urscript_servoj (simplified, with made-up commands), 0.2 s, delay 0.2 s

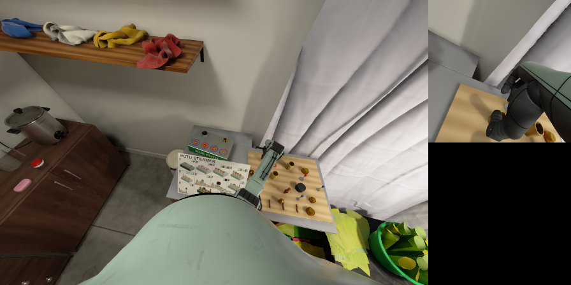R joints 40 26 67 9 -57 -12, 625 -372 916, 1 1 -100, 87 -49 1, 26, tips 22 24 128, 22 88 131, 8 52 90, -13 48 79. Torso joints 793. Base. Camera 104 30 1767, 60 -6 -80, -7 -100 2
servoj([0.6912, 0.4486, 1.1651, 0.1548, -0.9865, -0.2114])
rq_move(197)
set_thumb([0.022, 0.024, 0.128])
set_index([0.022, 0.088, 0.131])
set_middle([0.008, 0.052, 0.090])
set_ring([-0.013, 0.048, 0.079])
set_torso([0.793])
set_base([0.000, 0.000, 0.0000])

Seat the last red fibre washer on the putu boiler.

servoj([0.7646, 0.5203, 1.0494, 0.0007, -0.9274, 0.0258])
rq_move(196)
set_thumb([0.022, 0.025, 0.128])
set_index([0.022, 0.087, 0.131])
set_ring([-0.013, 0.049, 0.079])
